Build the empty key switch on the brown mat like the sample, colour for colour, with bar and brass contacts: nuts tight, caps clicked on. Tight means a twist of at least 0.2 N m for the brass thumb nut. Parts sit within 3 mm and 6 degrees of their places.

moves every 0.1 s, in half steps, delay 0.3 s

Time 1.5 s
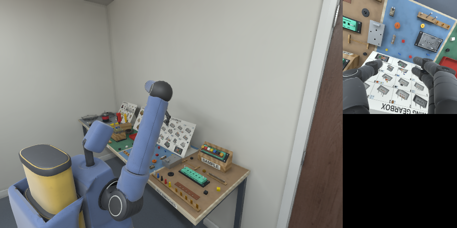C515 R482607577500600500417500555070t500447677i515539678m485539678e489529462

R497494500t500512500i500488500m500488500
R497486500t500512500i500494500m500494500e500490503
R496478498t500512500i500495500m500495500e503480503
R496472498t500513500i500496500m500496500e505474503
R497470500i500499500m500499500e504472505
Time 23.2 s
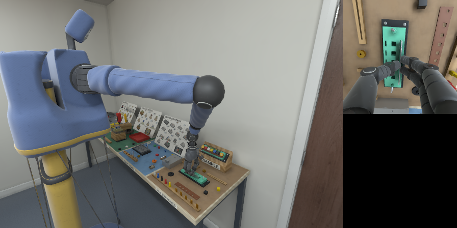C515 R537668493499600501424500434000t500490676i515510678m485510678e534520401

R497496500
hold
hold
Rt500515493i500488495m500488495
Rt500505498i500496499m500496499
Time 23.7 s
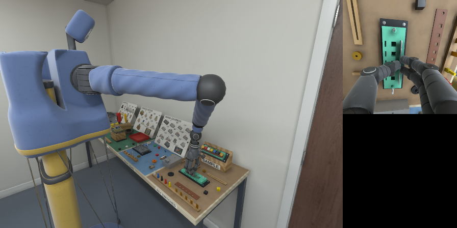C515 R538668493493600494425491435000t500490676i515510678m485510678e538519410

Rt500499500i500501500m500501500
Rt500498500i500502500m500502500
Rt500497499i500503499m500503499
Rt500496499i500504499m500504499
Rt500493500i500506500m500506500
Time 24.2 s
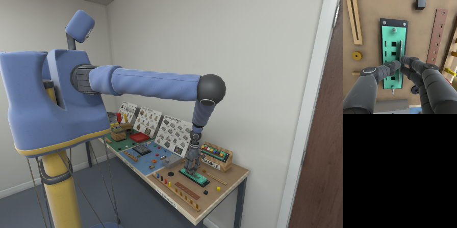C515 R538669493493600494425491435000t500489676i515511678m485511678e538519411

Rt500494501
hold
Rt500498501
R497494500t500498501
R496474498501506502500t500497501
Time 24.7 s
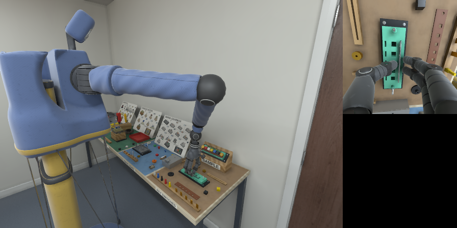C515 R538669493493600494425491435013t500482676i515518678m485518678e538519411

R491452492500514503500t500499500
R471448469498528507500
R451458442499542511500
R436476426500550513500
R431492419502550511500e443502393
R433500418502550511500e436502394
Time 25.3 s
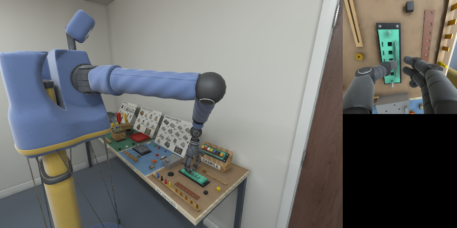C515 R535661490490599494418488444016t500480677i515518678m485518678e535517404

R435504421503550513500e427506394
R440522430505548512500e432506408
R451542442505544509500
R473548468504530507500
R490544488503516503500
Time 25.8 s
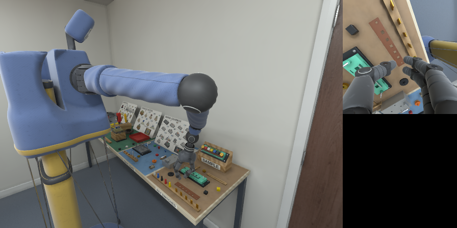C515 R518659468478598504403479488016t500480676i515518678m485518678e519517375

R500526500
R498506501
R497496500500500500500
R496496498
hold
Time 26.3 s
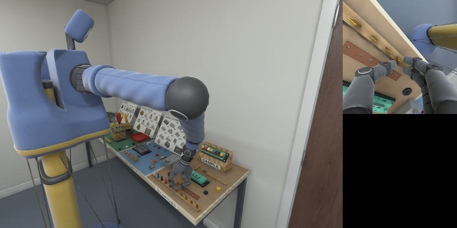C515 R511670461476596513404474511016t500480676i515518678m485518678e512519367

R496498498
R496500495
hold
hold
hold
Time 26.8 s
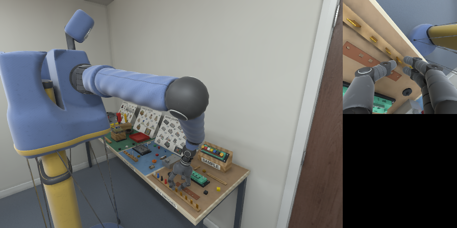C515 R511670460475596513404474511016t500480676i515518678m485518678e512519366

Rt500505500i500496500m500495500
hold
Ri500495500m500495500
Rt500505500i500495500m500495500
Ri500495500m500495500
Rt500505500i500495500m500495500
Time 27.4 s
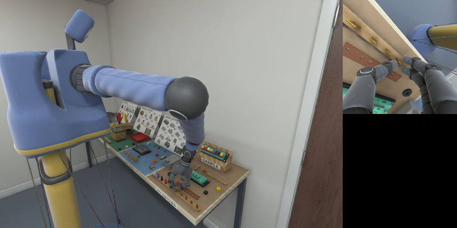C515 R511670460475596513404474511008t500484676i515515678m485514678e512519366

Rt500505500i500495500m500495500
Rt500503499i500498499m500498499
R497486500t500510495i500492496m500492496
R498468501t500517491i500486493m500487493
R507448508497500497500t500519490i500484493m500485493
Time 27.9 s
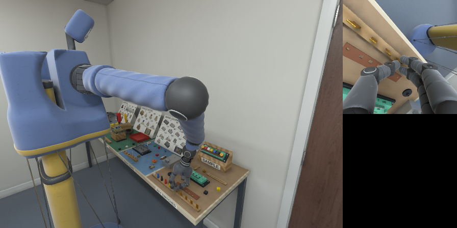C515 R511670460475596513404474511000t500490677i515509678m485508678e512519366

R520432520495500497500t500517491m500487494
R540438537493500495500i500485493
R562464554492500494500i500485493
R577486566491500492500
R581494567489500493500
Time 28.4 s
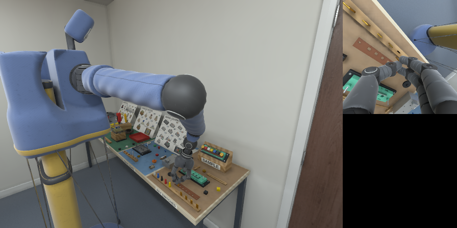C515 R515658463478597511404476512000t500494675i515507677m485503676e510518364

R581496567491500492500
R579496564492500491500
R576498561492498491500
R573502561493500492500
R559514550493500492500e537506577
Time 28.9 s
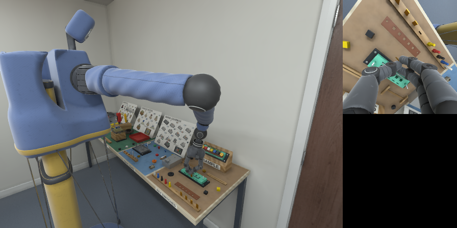C515 R537656480484599503402483513000t500494675i515507677m485503676e525518383

R536526530495500494500i500484493e525506557
R516524513496500495500
R503510503
hold
hold
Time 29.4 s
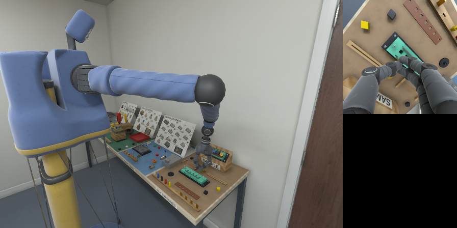C515 R553660492488599497402489514000t500494675i515507677m485503676e535519404

Ri500484492
R498500501500502500500
R498506501495508507500
R498512501489514512500
R498514501492510509500
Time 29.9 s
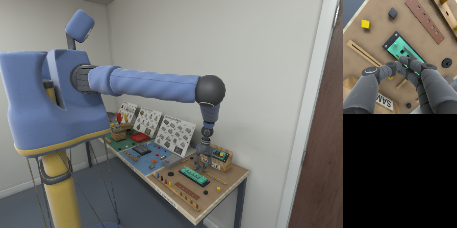C515 R553661493489599497402490514000t500494675i515506677m485503676e536520406

R498510501497504503500
R497504497
R495502497
R497502500
R500502503
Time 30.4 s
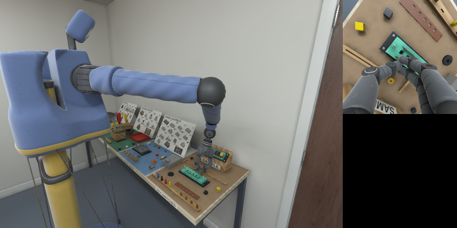C515 R553664493483598492404485522000t500494674i515506677m485503676e538522412

R497502503
R494502500501500502500
R495502497507500505500
R500504494512500508500
R502504490516500513500
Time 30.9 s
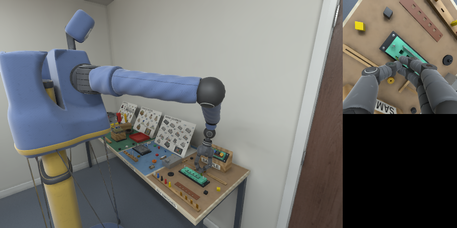C515 R553664493482598492404484522000t500494674i515506677m485503676e538522413

R502506490517500514500
R503508492516500513500
R502510493515500511500t500515493
R499510496509500508500
hold
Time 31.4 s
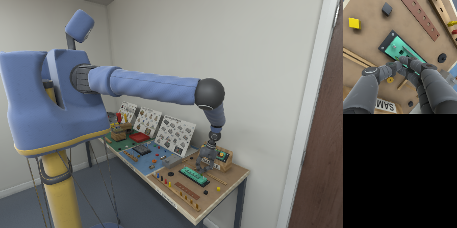C515 R554665492473596504406472520000t500495674i515506677m485503676e536523407

hold
R494494500
R494486500500500497500
R491482502494496487500
R488482505488492476500
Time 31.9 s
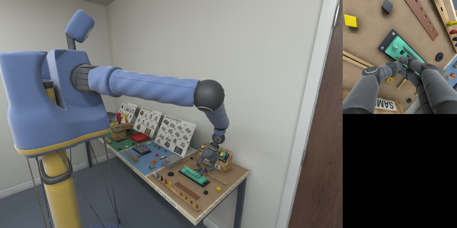C515 R555665491468594509407467518000t500495674i515506677m485503676e535524405

R488482508487492472500i500483491e509484516
R489484509488492474500e510488521
R492488507491494484500
hold
R500498500499500498500
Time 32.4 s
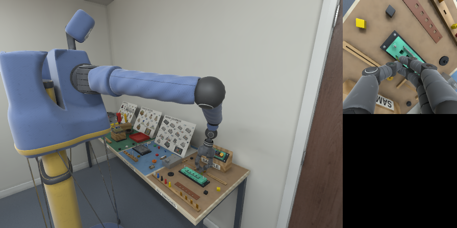C515 R553662492484599500402485515000t500495674i515506677m485503676e535521404

hold
hold
R496506501495508507500
R497518503490516513500
R500520503491512511500
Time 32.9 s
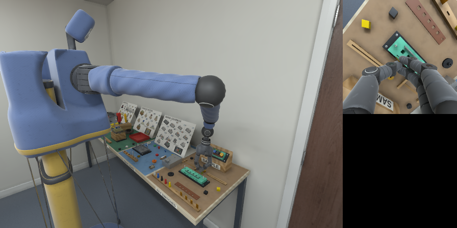C515 R553661493489599497401490514000t500495674i515506677m485503676e536520406

R498512501
R496504498
R495498497
R496496501
R498498504
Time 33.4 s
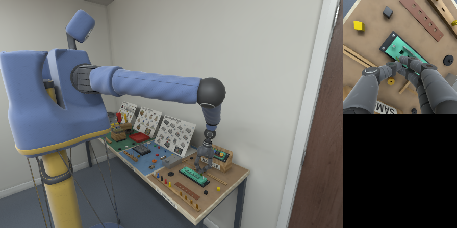C515 R553666493482598492404484522000t500495675i515506677m485503676e538522412

hold
R494498502
R494498500507500505500
R499498496513500510500
R502498493516500513500
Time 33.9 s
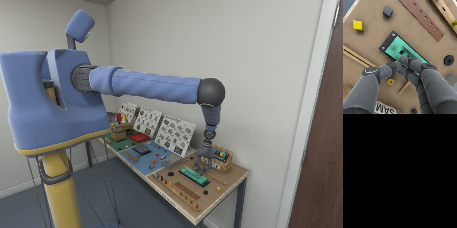C515 R553666493482598492404484522000t500495675i515506677m485503676e538523413

R502500493517500514500
R503502492516500513500
R503502495513500512500
R500500497
R497498500
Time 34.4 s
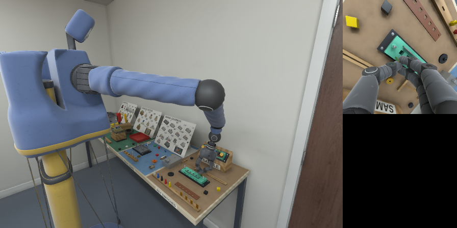C515 R554666492472596504406472519000t500495675i515506677m485503676e536524407

hold
hold
Rt500511495i500486493m500491496
Rt500504499i500495498m500497499
Rt500499500i500501500m500501500
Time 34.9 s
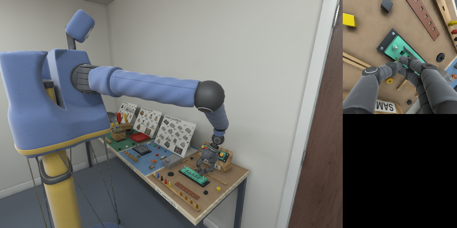C515 R554667492468594508407467518000t500494675i515506677m485503676e535524405

Rt500498500i500502500m500502500
Rt500497500i500503500m500503500
Rt500496500i500503500m500504500
Rt500489501i500509500m500510501
Rt500487501i500511500m500510501
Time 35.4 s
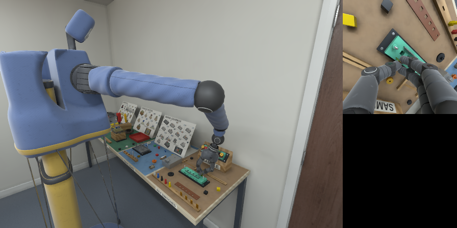C515 R554667492468594509407467518000t500492675i515509678m485505676e535524405

Rt500491501i500507500m500509501
Rt500497501m500505501
R497494500
R496474498502500499500
R488454492
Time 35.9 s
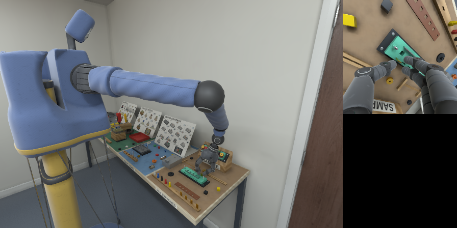C515 R554667492468594508407467518016t500479676i515519678m485517677e535524405

R464454467502498499500e478480450
R442468442503498497500e466482426
R430482428503498497500e457490416
R425492425503496497500e451496415
R425498425502496496500e449496419
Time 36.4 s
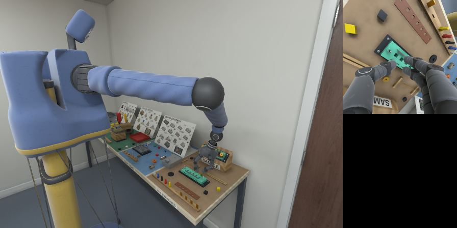C515 R549659487469595509407468517016t500480677i515519678m485518678e532521398

R428498425502498496500e441494419
R425498425503498497500e438494419
R428504428503496497500
R437524436503496497500
R451542449503498497500
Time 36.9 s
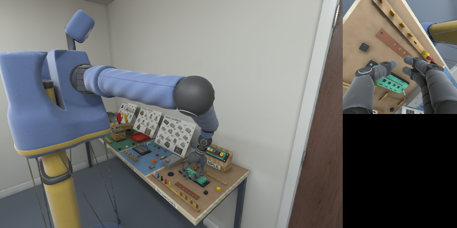C515 R530658466473596511405472514016t500480677i515519678m485518678e517519373

R471550472
R489546491
R497524500
hold
hold
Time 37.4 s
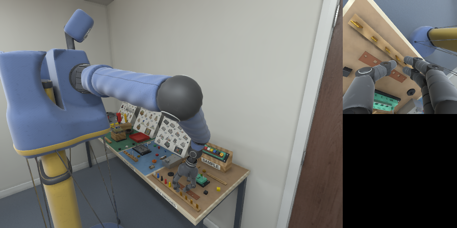C515 R517668452475596513404474511016t500480677i515519678m485518678e507518361

hold
Rt500505500i500497500m500496500
R498498501i500496500
Rt500506500i500496500m500495500
Rt500505500i500496500m500495500
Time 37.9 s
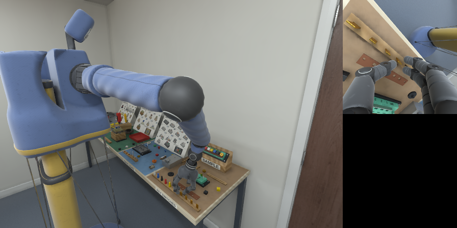C515 R517670452475596513404474511016t500480677i515519678m485518678e508519362

Rt500505500i500496500m500495500
Rt500505500i500496500m500495500
R497494500t500504500i500496500m500495500
R497478500499498498500i500496500
R500458503i500495500
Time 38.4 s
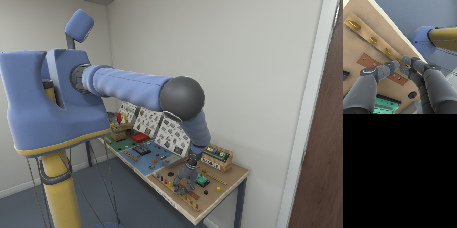C515 R518670452475596513404474511001t500489677i515513678m485511678e508519362

R508438519497500497500t500504498i500498499m500498499
R520430538493500495500t500509496i500495498m500493497
R539448564492500494500t500514493i500492496m500489495
R555476582492500494500t500517491i500488494m500486493
R561494590489500493500t500509496i500494498m500492497e577502592
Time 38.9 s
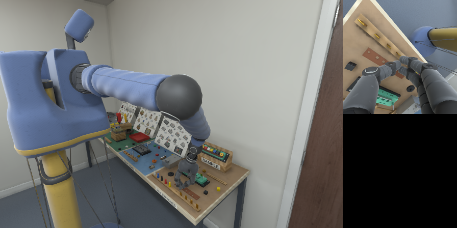C515 R520658456477597510403476511000t500493676i515508677m485506678e507517361

R560498591491500492500t500503499i500498500m500496499
R560494591492500491500t500498500i500502501m500500501
R554496585492500494500t500498500i500502500
R553500584492502494500i500502500
R549508579493502492500t500501500i500501500m500499499e548506599
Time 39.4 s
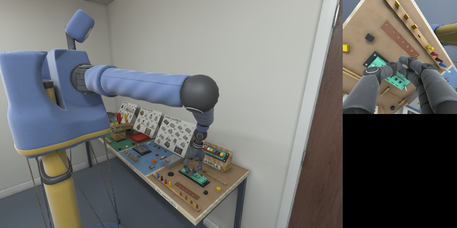C515 R535656477483598503402483513000t500495676i515507677m485506678e522518380

R535520557495500494500i500499500
R518526530496500495500i500499500
R505520509499500496500
hold
hold
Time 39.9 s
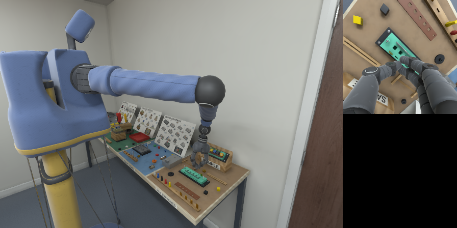C515 R548659497487599497402488514000t500493676i515508677m485506678e536520406

hold
hold
hold
hold
hold
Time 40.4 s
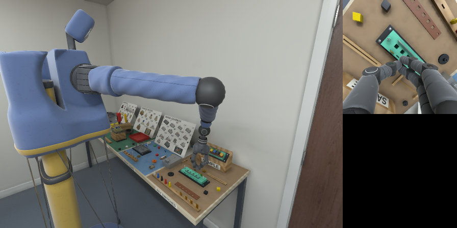C515 R549661497489599497402489514000t500493676i515508677m485506678e537521408

hold
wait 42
R496494498
R490486488t500500499i500501500m500500499
R478478474501500502500t500494500i500505500m500505500
R460482450504500505500t500488501i500509501m500511501
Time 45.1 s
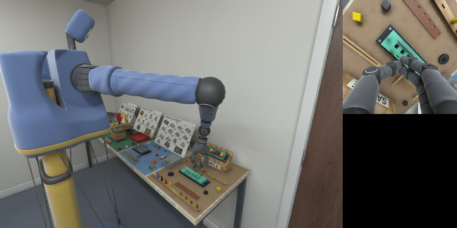C515 R549661497489599497402489514000t500493676i515508677m485506678e537521408

R447492429508500506500t500488501i500509501m500512501
R441496419509500508500
R440496417508498506500e448492408
R441498419508500506500e443488409
R441498419508500509500
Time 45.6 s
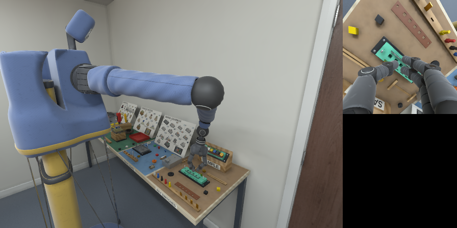C515 R541658487486599500402486514009t500483676i515515678m485515678e530520394

R440500417508500509500
R441504422508500506500
R451528434508500506500
R463548450507498508500
R479552473
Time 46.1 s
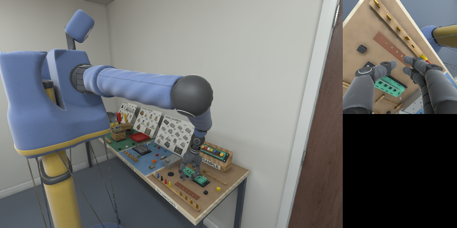C515 R524659462479597508403478512015t500480676i515518678m485519678e510518364

R493544492501500502500
R497524500
R497504500
hold
hold
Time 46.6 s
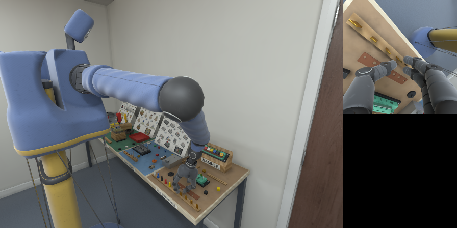C515 R518670453475596512404474510015t500480676i515518678m485519678e508519363

Rt500504500i500495500m500495500
Rt500505500i500494500
Ri500494500m500494500
Rt500505500i500494499m500494499
Rt500504501i500494500m500494500
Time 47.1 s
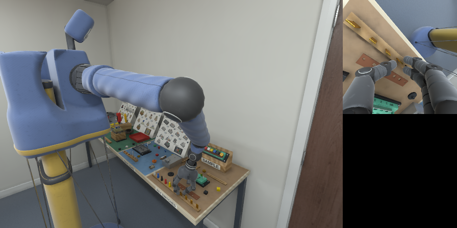C515 R517671452475596512404474510014t500481676i515517678m485518678e508519362

Rt500504500i500495500m500495500
R497494500i500499500m500499500
R497478500t500507497i500495498m500495498
R498458504t500515493i500489495m500489495
R508438519497500497500t500521489i500483492m500484493
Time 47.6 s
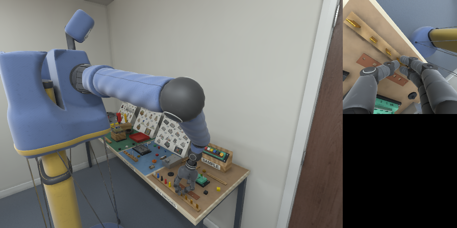C515 R518671453475596512404474510000t500488677i515508678m485509678e508519362

R521428537493500495500i500483491
R538448560492500494500t500517491i500483492m500488494
R555476582491500492500i500483492e567504575
R560492591489500493500e579506598
R561494593491500492500e574506602
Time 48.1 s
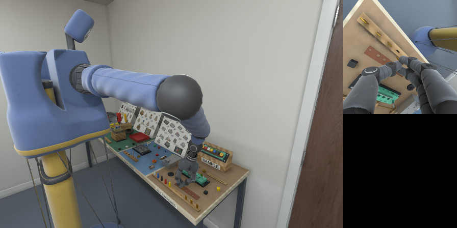C515 R520659456478597511403476511000t500494675i515507678m485503676e507518361

R557498588492500494500e564506596
R556496587493500492500e560504601
R553500584492500491500
R551506578492500491500
R536520554495500494500
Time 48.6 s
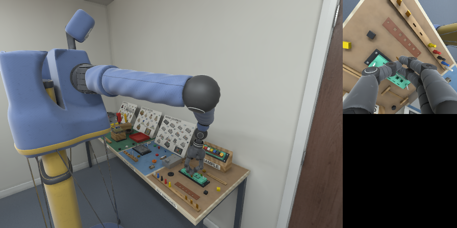C515 R537656480483599502402483513000t500494675i515506677m485503676e526519386

R519528531496500495500
R505518509
R498504501
hold
hold
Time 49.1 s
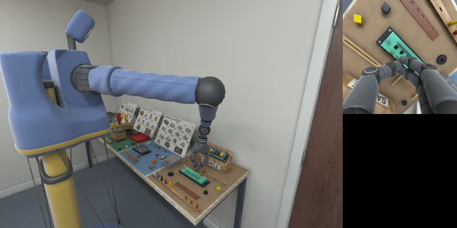C515 R549661498489599496402489514000t500494675i515506677m485503676e537522409

R497504500498508501500
R497512500497512503500
R497514500497508503500
R497508500
R496502498
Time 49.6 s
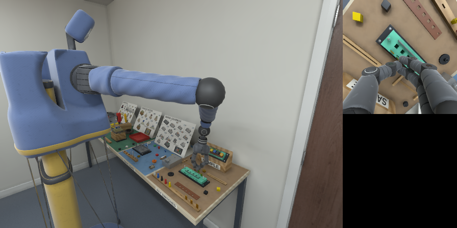C515 R549662497489599496402489516000t500494675i515506677m485503676e537522409

R494498500t500516492i500482491
R497498503
R501498504
R498498504
R493498501
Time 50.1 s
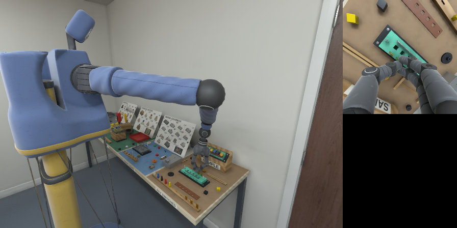C515 R549665497487599495403488520000t500494675i515506677m485503676e537524410

R496498498505500503500
R500498494511500509500
R502498493516500513500
R505500493517500514500
R505502493517500514500e489502475
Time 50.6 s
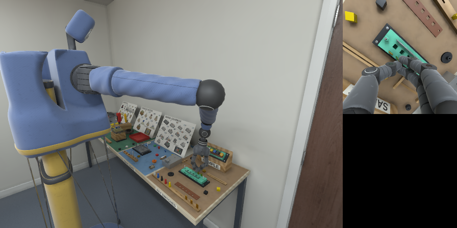C515 R549665498486599497403487519000t500494675i515506677m485503676e537524410

R503502495515500511500e492502481
R500500497508502506500
hold
hold
Rt500512494i500486494m500491496
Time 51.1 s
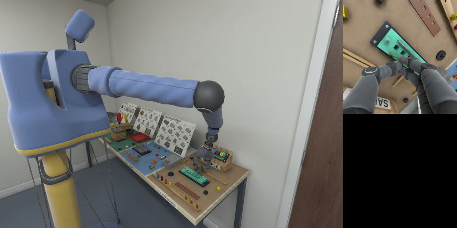C515 R550666496474596511405473516000t500494675i515506677m485503676e534524403

Rt500504498i500495498m500497499
Rt500499500i500501500m500501500
Rt500498500i500502500m500502500
R497496500t500497500i500503500m500503500
Rt500496500i500504500m500504500
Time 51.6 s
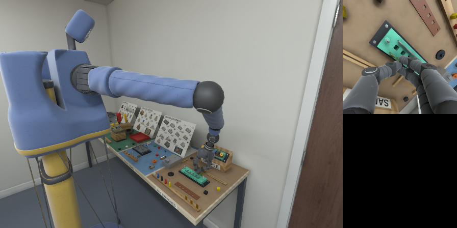C515 R550666496473596512406471517000t500493675i515507678m485504676e534525402

Rt500489501i500510500m500511501
Rt500489501i500510500m500511501
Rt500493501i500507500
Ri500502500
R497492500m500502501
